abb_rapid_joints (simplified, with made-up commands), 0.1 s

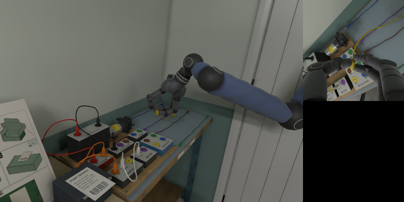R joints 16 11 -17 103 55 -89 117, 829 -282 966, 48 -12 -87, -81 -44 -39, 3, tips 0 -15 158, 15 9 160, -15 13 160. Torso joints 932. Base. Camera 742 553 1304, 13 -94 -33, -98 -16 8
MoveAbsJ [15.9,10.6,-17.3,102.9,55.3,-88.8,117.3], v10, fine, tool0;
g_MoveTo 3.4;
Set_thumb [0.0,-14.8,158.1];
Set_index [15.2,9.2,160.0];
Set_middle [-15.2,12.8,159.8];
Set_torso [932.1];
Set_base [0.0,0.0,0.0];

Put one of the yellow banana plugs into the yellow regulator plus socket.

MoveAbsJ [13.2,7.4,-17.1,106.1,48.2,-83.7,108.4], v300, fine, tool0;
g_MoveTo 0.0;
Set_thumb [0.0,-8.4,154.7];
Set_index [15.2,3.3,157.3];
Set_middle [-15.2,7.1,157.1];
